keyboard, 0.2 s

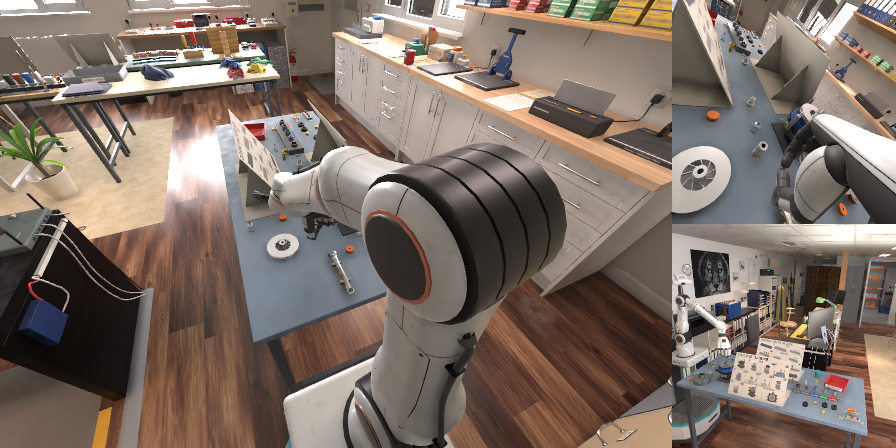R -54 597 567, 1 100 2, 43 -2 90, 0, tips 24 54 155, 26 81 157, 9 64 89, -14 60 79, -31 59 72. Base. Head -22 45. Camera 689, 0 71 71, 100 0 0

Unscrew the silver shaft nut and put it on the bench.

> a19 f32 s25 e6
